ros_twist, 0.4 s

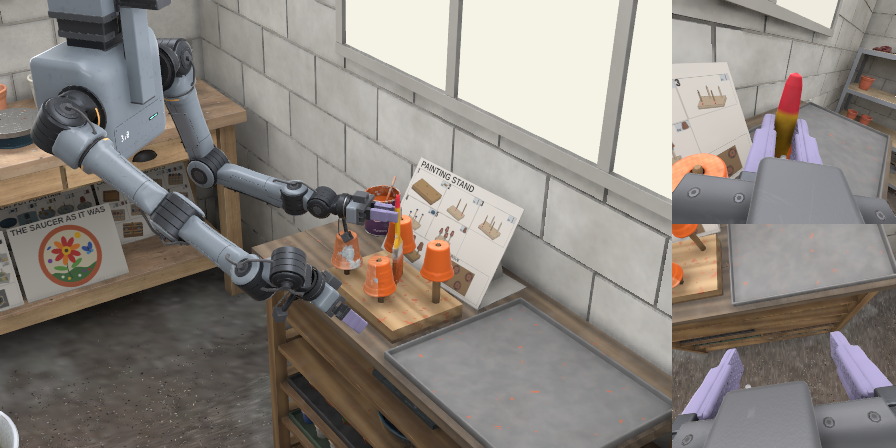R 734 -298 1177, 38 52 -76, 80 -59 0, 94. L 673 255 1124, 100 -1 1, -1 -100 0, 20. Base. Camera 1303 -1848 2300, -31 82 -48, 94 35 -1

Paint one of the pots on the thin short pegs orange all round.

right_twist: {linear: {x: 0.000, y: 0.000, z: 0.000}, angular: {x: 0.00, y: 0.00, z: 0.00}}
right_gripper: {position: 0.094}
left_twist: {linear: {x: -0.017, y: -0.049, z: 0.059}, angular: {x: 0.00, y: 0.00, z: 0.00}}
left_gripper: {position: 0.000}
cmd_vel: {linear: {x: 0.000, y: 0.000}, angular: {z: 0.000}}
